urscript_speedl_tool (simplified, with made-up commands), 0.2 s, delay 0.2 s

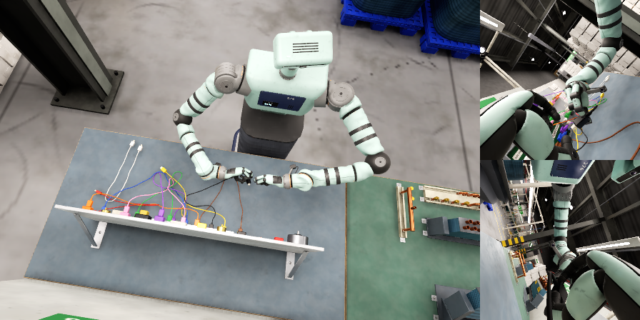R 112 1155 337, 74 54 -40, 65 -72 24, 6, tips 15 26 91, 15 51 92, 5 37 53. L 150 1128 318, -60 80 -4, 80 60 -2, 16, tips 14 -19 90, 14 -59 92, 5 -37 62. Base. Camera 1290, 6 93 35, 100 -6 0

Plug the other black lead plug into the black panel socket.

right: speedl(in_tool([0.000, 0.000, 0.000, 0.00, 0.00, 0.00]), a=5)
right: rq_move(255)
right: set_thumb([0.000, 0.000, 0.000])
right: set_index([0.000, 0.000, 0.000])
right: set_middle([0.000, 0.000, 0.000])
left: speedl(in_tool([-0.004, 0.088, -0.065, -0.74, -0.52, 0.39]), a=5)
left: rq_move(203)
left: set_thumb([0.000, 0.000, 0.000])
left: set_index([0.000, 0.000, 0.000])
left: set_middle([0.000, 0.000, 0.000])
set_base([0.000, 0.000, 0.00])
